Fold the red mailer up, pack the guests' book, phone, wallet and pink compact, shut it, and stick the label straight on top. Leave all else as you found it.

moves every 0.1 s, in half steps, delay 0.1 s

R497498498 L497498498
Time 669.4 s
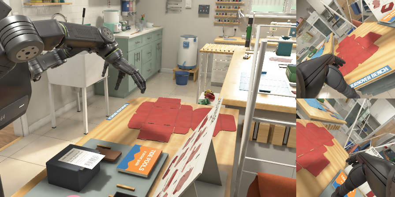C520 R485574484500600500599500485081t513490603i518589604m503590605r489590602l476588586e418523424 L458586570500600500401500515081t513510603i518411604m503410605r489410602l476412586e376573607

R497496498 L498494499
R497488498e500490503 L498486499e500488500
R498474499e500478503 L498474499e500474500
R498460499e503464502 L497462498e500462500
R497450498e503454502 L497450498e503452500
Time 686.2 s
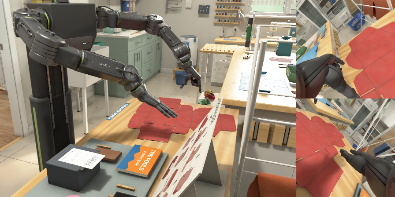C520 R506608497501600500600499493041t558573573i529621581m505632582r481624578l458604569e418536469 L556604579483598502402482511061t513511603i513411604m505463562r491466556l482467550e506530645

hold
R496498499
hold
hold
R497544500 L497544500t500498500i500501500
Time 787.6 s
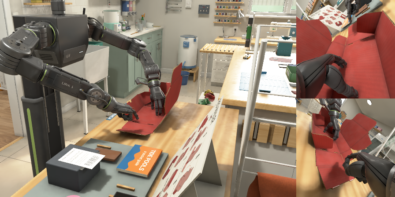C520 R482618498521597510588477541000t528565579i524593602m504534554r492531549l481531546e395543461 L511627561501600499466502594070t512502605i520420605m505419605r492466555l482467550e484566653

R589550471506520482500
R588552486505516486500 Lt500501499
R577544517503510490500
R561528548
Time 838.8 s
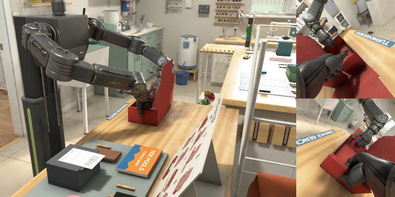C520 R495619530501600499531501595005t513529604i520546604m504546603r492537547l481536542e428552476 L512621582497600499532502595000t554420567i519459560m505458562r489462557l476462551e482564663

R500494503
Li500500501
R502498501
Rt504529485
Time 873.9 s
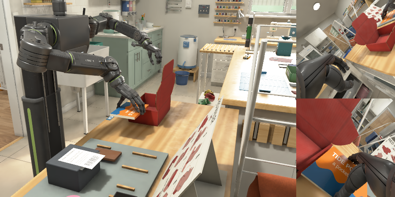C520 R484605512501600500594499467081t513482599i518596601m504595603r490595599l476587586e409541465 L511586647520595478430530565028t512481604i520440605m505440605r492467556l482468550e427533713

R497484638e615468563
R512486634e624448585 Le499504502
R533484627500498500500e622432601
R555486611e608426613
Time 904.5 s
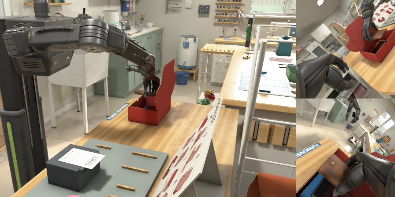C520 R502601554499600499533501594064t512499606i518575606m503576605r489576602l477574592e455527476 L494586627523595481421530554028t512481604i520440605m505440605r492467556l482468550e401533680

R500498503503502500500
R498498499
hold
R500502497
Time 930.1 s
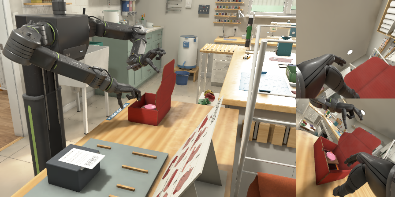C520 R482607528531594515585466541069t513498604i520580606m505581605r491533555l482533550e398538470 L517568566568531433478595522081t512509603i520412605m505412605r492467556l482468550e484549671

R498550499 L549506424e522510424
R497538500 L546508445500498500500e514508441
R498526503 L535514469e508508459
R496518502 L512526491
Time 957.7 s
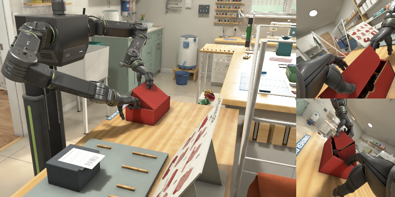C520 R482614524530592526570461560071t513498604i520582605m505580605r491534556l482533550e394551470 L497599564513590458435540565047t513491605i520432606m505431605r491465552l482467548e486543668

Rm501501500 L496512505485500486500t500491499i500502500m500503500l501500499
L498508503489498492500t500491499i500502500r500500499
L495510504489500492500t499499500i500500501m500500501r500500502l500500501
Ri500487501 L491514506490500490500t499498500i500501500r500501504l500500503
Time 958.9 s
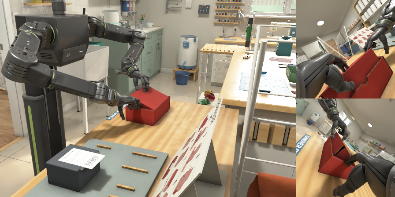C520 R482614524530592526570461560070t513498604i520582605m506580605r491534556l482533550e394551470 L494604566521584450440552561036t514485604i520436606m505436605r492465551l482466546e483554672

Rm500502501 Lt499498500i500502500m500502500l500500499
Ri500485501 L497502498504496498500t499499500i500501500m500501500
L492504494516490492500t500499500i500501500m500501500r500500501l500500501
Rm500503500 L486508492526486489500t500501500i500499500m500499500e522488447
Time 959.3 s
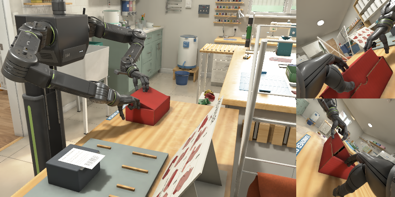C520 R482614524530592526570461560070t513498604i520581605m505580606r491534556l482533550e394551470 L493604566524585453439551561037t514485604i520436605m505435605r492465550l482466545e483554670

L479512494533486492500t500502500i500498500m500498500
L478514499534490501500t500503500i500497500m500497500
Rm500504500 L478518503534494515500t500503500i500497500m500497500
Ri499485501 L480522507530498523500t500503500i500497500m500497500
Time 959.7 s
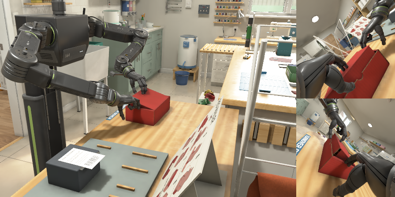C520 R482614524530592526570461560070t513498604i520581605m505580606r491534556l482533550e394551470 L491607565528591470436541565043t514487604i520432605m505432605r492465551l482466546e486552663

L482524507530500527500m500498500
L488522506525500524500m500499500e510470473
L493516502516500515500
Rm501504499 L497512500i500501500
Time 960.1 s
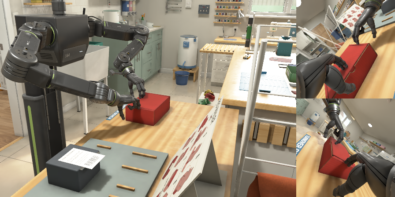C520 R482614524530592526570461560070t513498604i520581605m505580606r491534556l482533550e394551470 L487611567514598487431519569049t514490604i520429605m505428605r492465551l482466546e489546657

Ri500484501 L499514502m500502500
L499516502m501503500
Rm501504500 Li500503500m501504500
Lm501505500
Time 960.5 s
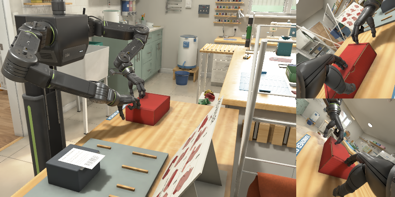C520 R482614524530592526570461560070t513498604i520581605m505581605r491534556l482533550e394551470 L487611567514598487431519569049t514490604i520429605m505427605r492465551l482466546e489546657

hold
Li500504501m501506501
hold
Ri499483501 Li500504501
Lm500507500
R498504499 L499506502i500504500
R496486495 L498486503
R489462492 L498460509i500505500m500507500
R477436488i500487501m500500501 L503430522i500503500m500506500
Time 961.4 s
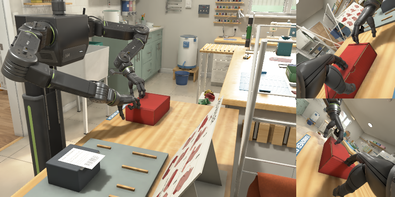C520 R482613523529592526570461560069t513498604i520577606m506583605r491534556l482533550e394550470 L487610567513598487430519569047t514490604i520431606m505430605r492465551l482466546e489546657

R466416489i501507500m499497500 L509416534505506504500t499495500i500504499m500504500r500501504l500501504e495432544
R457410491i501514499 L520422537511514508500t499489500i500506499m500505500
R460418493i500513499 L530440530518524513500t499488500i500505500m500505500
R468432493i500507499m500499500 L540464517522530517500t500496500i500504500m500505500
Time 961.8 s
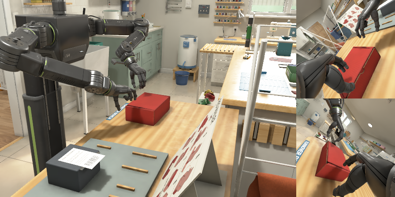C520 R476599521529593524570462560068t513498604i520576606m505581605r491534556l482533550e384537468 L490596572509599491434513574032t513483604i520438605m505439605r492466555l482467550e487532665

R476452495 L544482508524534518500t500497500i500504500m500505500r500500501
R487474498 L545488503524536518500t500498500i500505500
L536490502521530516500t501493499i500503500m500502499r500500499
L520492503512518511500t500499500i500501500m500501500r500499500e500474480
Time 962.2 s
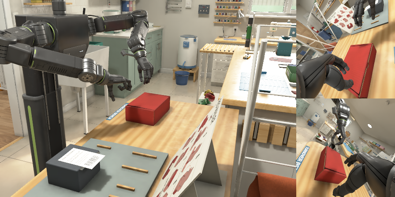C520 R473591519529593525570462560070t513498604i520580605m505581605r491534556l482533550e380535467 L497593574498600506451494587022t513478604i520443605m505444605r492466556l482467550e487523664

L506496502504508505500t500495499i500502499m500503499r500500499
L500498503t501488496i499507498m500507498r500500498l501500498
Lt500502501i500500501m500499501r500500501l501500500
Li500498501r500500501
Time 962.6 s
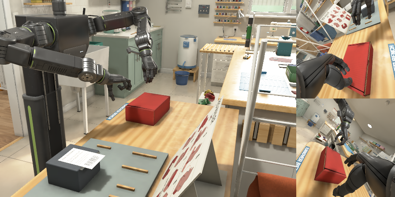C520 R473591520528593525570462560070t513498604i520580605m505581605r491534556l482533550e380535467 L499592574495599509456490589012t513471603i520447604m505448604r492466554l482467550e486521663

Ll500500501
hold
Lt500501500 B503508501
B509521502
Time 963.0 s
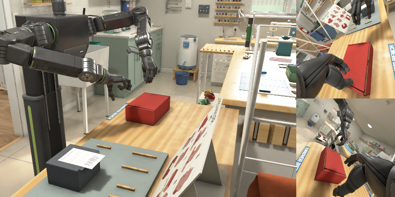C520 R473591520528593525570462560070t513498604i520580605m505581605r491534556l482533550e381535468 L499592575495599509456489589020t513477605i520445605m505445606r492466555l482467550e487521664

L501502508500500500500 B515534502
R508498513 L508504513 B518541503
B518541503
B514532502
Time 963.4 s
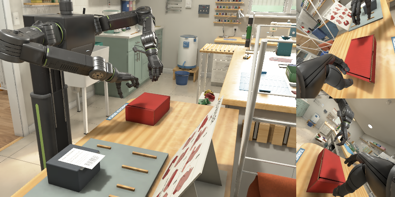C520 R483591530528593525570462561070t513498604i520580605m505581605r491534556l482533550e391535478 L509592586495599510455489589020t513477605i520445605m505444606r492466555l482467550e496521674

B507516501
hold
hold
hold
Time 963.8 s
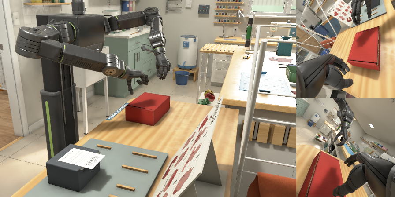C520 R490591539528593525570463561070t513498604i520580605m505581605r491534556l482533550e396535485 L516592594495599509455490589020t513477605i520445605m505444606r492466555l482467550e502521681

hold
hold
hold
hold
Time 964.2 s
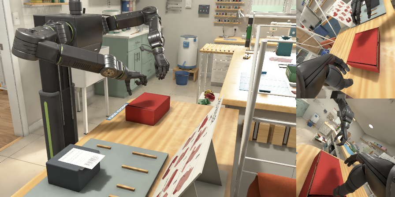C520 R489591538528593525570462561070t513498604i520580605m505581605r491534556l482533550e397535484 L515592593495599510455489589020t513477605i520445605m505444606r492466555l482467550e502521681

hold
hold
hold
hold
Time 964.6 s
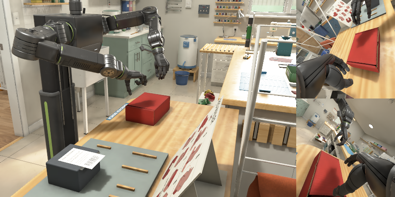C520 R489591537528593525570462561070t513498604i520580605m505581605r491534556l482533550e397535484 L515592593495599510455489589020t513477605i520445605m505444606r492466555l482467550e502521681

hold
R500498500
R506494495499502494500
R521490486497504488500
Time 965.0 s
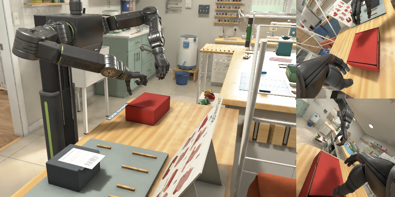C520 R489591537528593525570462561070t513498604i520580605m505581605r491534556l482533550e397535484 L515592593495599510455489589020t513477605i520445605m505444606r492466555l482467550e502521681

R536486475494508481500e512500501
R553482459490512473500e517496500 Le500498500
R567478440485520466500e519494502
R578476419477526460500e520498503 Le500498497
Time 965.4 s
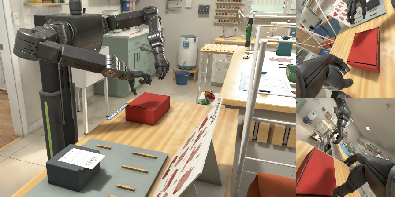C520 R496589533539590521568457560070t513498604i520580605m505581605r491534556l482533550e398535484 L515592593495599510455489589020t513477605i520445605m505444606r492466555l482467550e502521680

R583472395468534459500
R582474367459544462500e526498502
R574478341447554468500e526498502
R559484320437560481500e532498504
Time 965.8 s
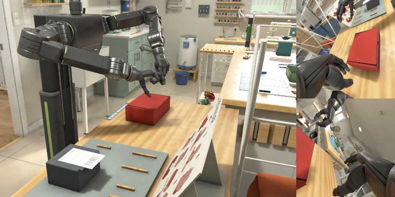C520 R511584514561579497568450555070t513498604i520580605m505581605r491534556l482533550e402535485 L515592593495599510455489589020t513477605i520445605m505444606r492466555l482467550e502520680

R534492303430566497500e529496504
R506500298426570515500e531494505
R475508299427570535500e535494506
R446516315432566554500e537494507
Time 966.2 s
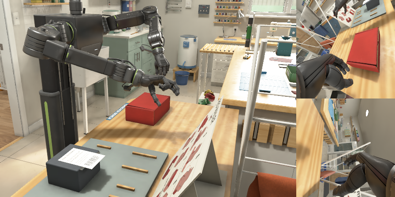C520 R519582478553564444584467543070t513498604i520580605m505581605r491534556l482533550e407534485 L515592593495599510455489589020t513477605i520445605m505444606r492466555l482467550e502520680

R419522337443560573500e537496507
R402526367457552585500e534500508
R392526397472542594500e536498509
R391526429488530596500e534500508
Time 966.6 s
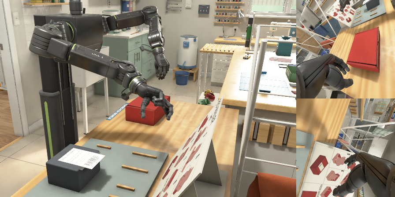C520 R506586445504547412598515512070t513498604i520580605m505580605r491534556l482533550e412533486 L515592593495599510455489589020t513477605i520445605m505444606r492466555l482467550e502520680

R398522456502520594500 Le502506501
R407518481514512588500
R421512496523506577500
R434508508527502565500
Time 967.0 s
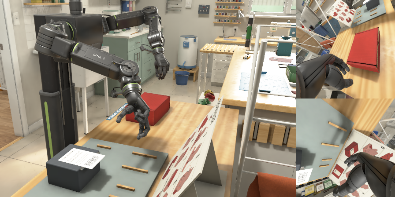C520 R484590434464535413570571500070t513498604i520580605m505580605r491534556l482533550e417533488 L515592593495599510455489589020t513477605i520445605m505444606r492466555l482467550e502521681

R448506513528498553500
R462504514525498541500
R474500511518498526500
R484498508512500514500
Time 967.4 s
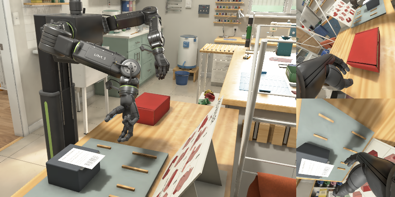C520 R476592436455535418547588512070t513498604i520580605m505580605r491534556l482533550e419532489 L515592593495599510455489589020t513477605i520445605m505444606r492466555l482467550e502521681

R492498507505500506500
hold
hold
hold
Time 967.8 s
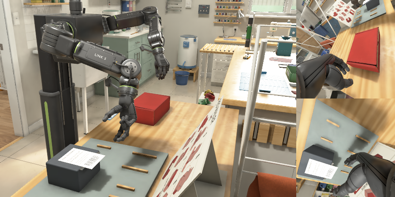C520 R474592437453536420541590517070t513498604i520580605m505580605r491534556l482533550e420533489 L515592593495599510455489589020t513477605i520445605m505444606r492466555l482467550e502521681

hold
Rt500498500i498502500m500491499
Rt500495500i496505500m499473490
Rt500493499i494507499m499461471
Rt500494499i495506499m500470464
Rm501485470
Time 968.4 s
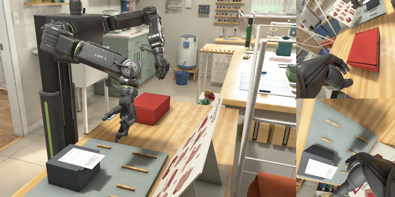C520 R474592437453536420541590517063t513493604i516586605m504551593r491534556l482533550e420533489 L515592593495599510455489589020t513477605i520445605m505444606r492466555l482467550e502521681

Rm501496486
Rm501499494
hold
R499506502t500508501i499495501
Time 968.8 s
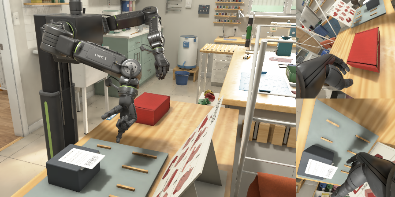C520 R474592437453536420541590517060t513490603i513588604m505537563r491534556l482533550e420533489 L515592593495599510455489589020t513477605i520445605m505444606r492466555l482467550e502521681

R499526502t500514501i499490501
R498542503t500514500i500488500
R498550503t500512500
R498542503t500512500i500497498
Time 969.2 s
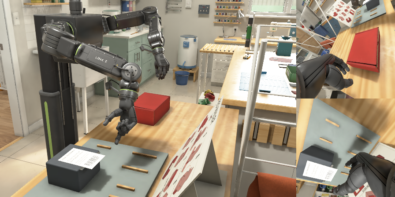C520 R474596437453536420541590517041t513502604i512576607m506537562r491534556l482533550e421534489 L515592593495599510455489589020t513477605i520445605m505444606r492466555l482467550e502521681

R498524503t500514500i500494499
R498508503498498499500t500512500i500489500
Rt500508500i500488500
Rt500502500i500489500
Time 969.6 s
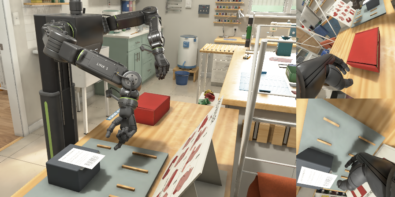C520 R474602437453536419541590516019t513519604i513565605m506537562r491534556l482533550e422537489 L515592593495599510455489589020t513477605i520445605m505444606r492466555l482467550e502521681

Rt500502500i500495500
hold
Rt500511497i501490497m500500499r500500498l500500499
R496502499t500501500i500498500m499500500r501500500l501500500
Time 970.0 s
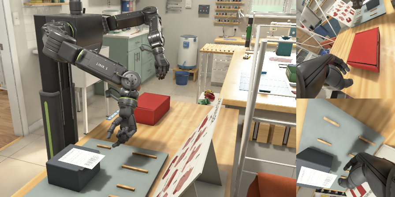C520 R474602437453536419541590516013t513522604i513558605m506537562r491534556l482533550e422537489 L515592593495599510455489589020t513477605i520445605m505444606r492466555l482467550e502521681

R491516488t501506499i501493499m500500499r500500499l500500499
R485528476t500496501i500504501m500500501r500500501l500500501
R479532467500498500500
R476524465i499505501
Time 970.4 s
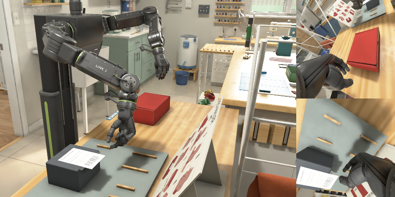C520 R473605434453536419541590516007t513525604i513554605m505537562r491534555l482533550e422540490 L515592593495599510455489589020t513477605i520445605m505444606r492466555l482467550e502521681

R475512466
R475502469
R479500474
R484498481t500499500
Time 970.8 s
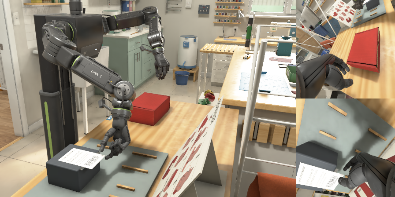C520 R469608428454536419540590517011t513523604i513557605m505537562r491534556l482533550e421541489 L515592593495599510455489589020t513477605i520445605m505444606r492466555l482467550e502521681

hold
hold
hold
hold
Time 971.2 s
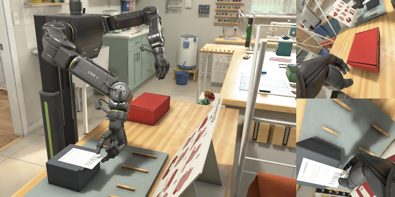C520 R467608425454536419540590517012t513522604i513557605m505537562r491534556l482533550e421542489 L515592593495599510455489589020t513477605i520445605m505444606r492466555l482467550e502521681

hold
hold
R498496503
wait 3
Rt500504500i500495500
hold
Rt500504500i500494500
Rt500503500i501494500
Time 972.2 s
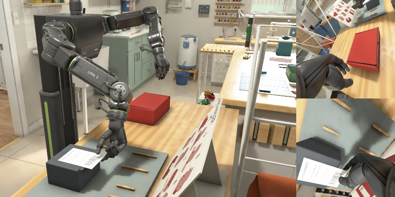C520 R467608425454536419541590517006t513526604i513552606m505537562r491534556l482533550e421542489 L515592593495599510455489589020t513477605i520445605m505444606r492466555l482467550e502521681

Rt500503500i501494500
Rt500503500i501494500
Rt500504500i501494499
Rt500504500
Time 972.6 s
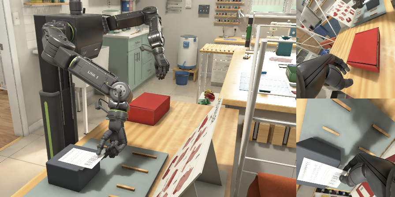C520 R467608425454536419541590517000t513529604i514546606m505537562r491534556l482533550e421542489 L515592593495599510455489589020t513477605i520445605m505444606r492466555l482467550e502521681

Rt500504500
Rt500504500i500499500
Rt500502499
Rt501506498i501494498m500500498r500500498l501500498
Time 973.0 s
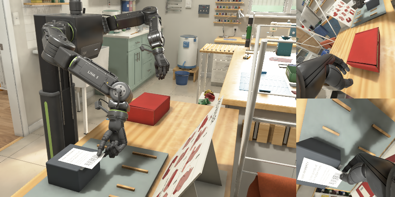C520 R467608425454536419540590517000t513532605i514544605m505537562r491534556l482533550e421542489 L515592593495599510455489589020t513477605i520445605m505444606r492466555l482467550e502521681

R498498503t501505498m500500497
Rt500504499i500495499r500500497l501500498
Rm500500497l500500498
Rt500505499r500500498l500500498
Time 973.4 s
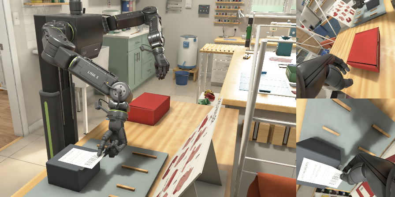C520 R467608425454536419540590517000t512532604i514542605m505537559r492534553l482533548e421542489 L515592593495599510455489589020t513477605i520445605m505444606r492466555l482467550e502521681

Rm500500497r500500498
Ri501495498r500501498l500501499
R498494503t501505498l500501499
R500490503
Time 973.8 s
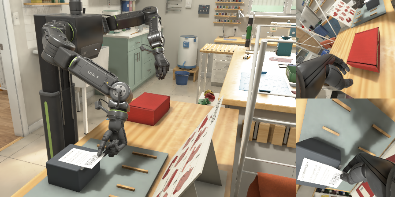C520 R467608425454536419540590517000t512533604i514542605m505537556r492534551l482534546e421542489 L515592593495599510455489589020t513477605i520445605m505444606r492466555l482467550e502521681

R503484502
R504480501
R506474502
R507468500i500497499
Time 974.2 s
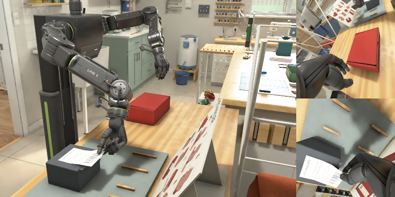C520 R468605425454536419541590517000t513533604i514542605m505537556r492535551l482534546e421540489 L515592593495599510455489589020t513477605i520445605m505444606r492466555l482467550e502521681

R507460500
R507450500e506476502
R507438500
R508426499
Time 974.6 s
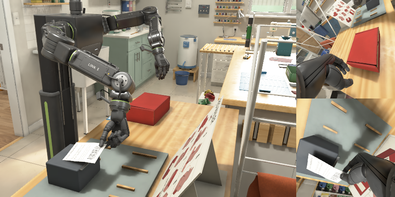C520 R470597424454536419541590517000t513533604i514542605m505537556r492535551l482534546e421536489 L515592593495599510455489589020t513477605i520445605m505444606r492466555l482467550e502521681

R508430499
R504454501
hold
R500494503
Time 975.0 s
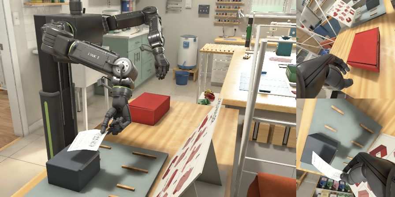C520 R471588424454536419541590517000t513533604i514542605m505537556r492535551l482534546e421533489 L515592593495599510455489589020t513477605i520445605m505444606r492466555l482467550e502521681

hold
hold
R522484507494486495500
R549470511487472488500
